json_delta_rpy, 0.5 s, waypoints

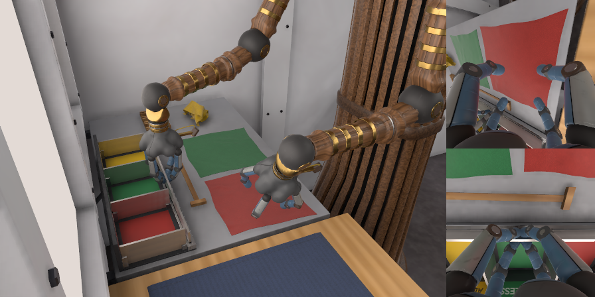R 698 -147 54, 0 0 -100, 80 61 0, 6, tips 0 -13 177, 11 -1 178, -1 13 177, -12 1 178. L 482 113 78, -10 -52 -85, -58 73 -38, 98, tips 0 59 179, 59 0 179, 0 -59 179, -59 0 179. Base. Camera 992 818 794, -39 -74 -54, -88 48 -2

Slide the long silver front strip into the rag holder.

{"right": {"position": {"x": 0.6, "y": -0.2, "z": -14.9}, "rotation": {"roll": 0.1, "pitch": -0.1, "yaw": 0.0}, "grip": 0.00, "thumb": {"thumb_x": -2.0, "thumb_y": 23.0, "thumb_z": -17.0}, "index": {"index_x": -34.0, "index_y": 16.8, "index_z": -28.0}, "middle": {"middle_x": 14.1, "middle_y": -31.0, "middle_z": -24.0}, "ring": {"ring_x": 30.0, "ring_y": -18.1, "ring_z": -23.0}}, "left": {"position": {"x": -0.2, "y": 0.0, "z": 0.2}, "thumb": {"thumb_x": 0.0, "thumb_y": 0.1, "thumb_z": 0.0}, "index": {"index_x": 0.0, "index_y": 0.0, "index_z": -0.1}, "middle": {"middle_x": 0.0, "middle_y": -0.1, "middle_z": -0.1}, "ring": {"ring_x": 0.2, "ring_y": 0.2, "ring_z": -0.1}}}
